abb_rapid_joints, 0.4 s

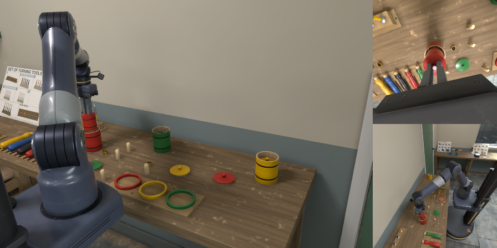R joints -42 48 62 0 70 42, 476 372 981, 0 0 -100, 0 -100 0, 12. Torso joints 530. Base. Camera -388 -658 1432, 79 49 -38, 51 -86 -4
MoveAbsJ [-41.7,48.3,61.9,0.1,69.9,41.6], vmax, fine, tool0;
g_MoveTo 11.5;
Set_torso [530.2];
Set_base [0.0,0.0,0.0];

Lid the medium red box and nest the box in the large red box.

MoveAbsJ [-41.7,52.5,64.6,0.2,62.9,41.6], vmax, fine, tool0;
g_MoveTo 0.0;
Set_base [0.0,0.1,0.0];
